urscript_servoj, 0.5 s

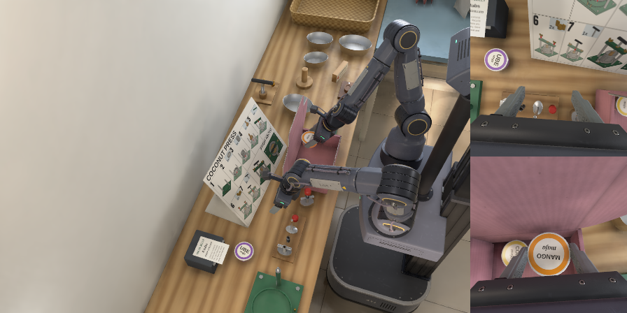R joints -18 21 12 129 -81 35 94, 421 -90 114, 53 1 -85, 1 -100 0, 70. L joints -2 9 -1 113 -29 41 16, 457 256 169, 35 0 -93, 0 -100 0, 80. Torso joints 464. Base. Camera 227 937 1464, 28 -51 -81, -93 -34 -10
servoj([-0.3171, 0.3716, 0.2157, 2.2597, -1.4129, 0.6157, 1.6446]) # right
rq_move(92) # right
servoj([-0.0357, 0.1494, -0.0251, 1.9664, -0.5094, 0.7115, 0.2851]) # left
rq_move(69) # left
set_torso([0.464])
set_base([0.000, 0.000, 0.0000])

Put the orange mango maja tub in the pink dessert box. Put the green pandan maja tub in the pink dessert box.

servoj([-0.3163, 0.3702, 0.2153, 2.2590, -1.4087, 0.6158, 1.6404]) # right
rq_move(115) # right
servoj([0.2157, 0.3437, -0.0765, 1.6305, -0.3026, 0.8247, -0.1630]) # left
